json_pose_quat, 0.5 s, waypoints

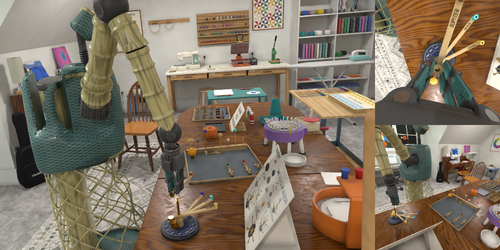R 337 -588 942, 0 0 -100, 72 -70 0, 21. Base. Camera 132 -1646 1560, 24 92 -32, 96 -27 -8
{"arm": {"position": [0.337, -0.588, 0.942], "rotation": [0.001, 0.922, 0.388, 0.001], "gripper": 0.021}, "base": [0.000, 0.000, 0.000]}

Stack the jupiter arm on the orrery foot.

{"arm": {"position": [0.333, -0.612, 0.928], "gripper": 0.001}}
